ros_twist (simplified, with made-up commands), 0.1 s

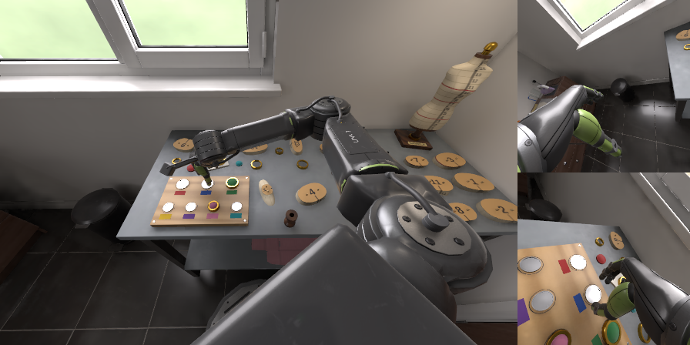R 498 -107 64, 0 1 -100, 100 2 0, 47, tips 15 16 124, 24 78 125, 6 77 125, -10 40 66, -22 39 59. L 424 418 361, 0 0 -100, -100 0 0, 96, tips 15 12 123, 21 -106 124, 4 -106 125, -13 -107 122, -28 -104 102. Base. Head -35 49. Camera 85 -43 521, 53 -38 -76, -57 -82 0

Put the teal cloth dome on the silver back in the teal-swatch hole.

right_twist: {linear: {x: 0.000, y: 0.000, z: 0.000}, angular: {x: 0.00, y: 0.00, z: 0.00}}
right_gripper: {position: 0.060}
right_thumb: {thumb_x: 0.000, thumb_y: -0.094, thumb_z: -0.009}
right_index: {index_x: -0.027, index_y: 0.082, index_z: -0.008}
right_middle: {middle_x: 0.004, middle_y: -0.128, middle_z: -0.188}
right_ring: {ring_x: 0.000, ring_y: 0.000, ring_z: 0.000}
right_little: {little_x: 0.000, little_y: 0.000, little_z: 0.000}
left_twist: {linear: {x: 0.000, y: 0.000, z: 0.000}, angular: {x: 0.00, y: 0.00, z: 0.00}}
left_gripper: {position: 0.096}
left_thumb: {thumb_x: 0.000, thumb_y: 0.000, thumb_z: 0.000}
left_index: {index_x: 0.000, index_y: 0.000, index_z: 0.000}
left_middle: {middle_x: 0.000, middle_y: 0.000, middle_z: 0.000}
left_ring: {ring_x: 0.000, ring_y: 0.000, ring_z: 0.000}
left_little: {little_x: 0.000, little_y: 0.000, little_z: 0.000}
cmd_vel: {linear: {x: 0.000, y: 0.000}, angular: {z: 0.00}}
head: {pan: 0.00, tilt: 0.00}
